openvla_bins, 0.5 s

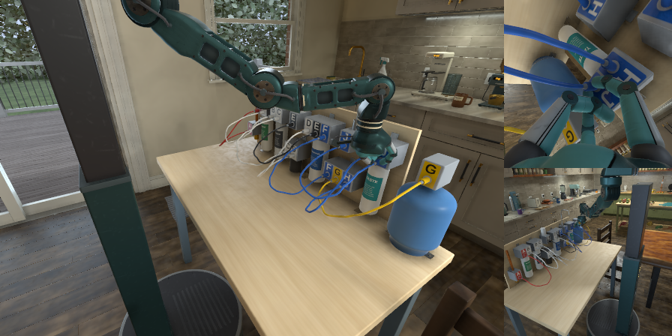R 373 -18 742, 52 49 70, 61 -79 10, 23, tips 0 29 107, 14 8 152, -12 7 151. Base. Camera 579, 0 -89 -46

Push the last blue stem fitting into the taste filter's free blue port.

128 128 128 128 128 128 52 128 128 128 129 128 129 131 126 129 128 128 128
